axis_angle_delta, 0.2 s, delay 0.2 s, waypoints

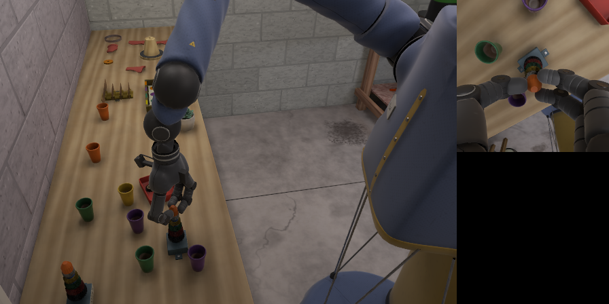R 661 169 875, 0 -1 -100, -31 -95 1, 10, tips 0 -18 158, 15 15 160, -15 14 160. Camera 432 787 1556, 12 -79 -60, -99 -15 1

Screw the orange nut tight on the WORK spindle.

position: 0.1 -0.1 0.0; rotation: 0.02 -0.01 -1.00 24.5; gripper: 0.0; thumb: 0.0 1.7 -1.0; index: 0.0 -1.5 -0.8; middle: 0.0 -1.3 -0.7
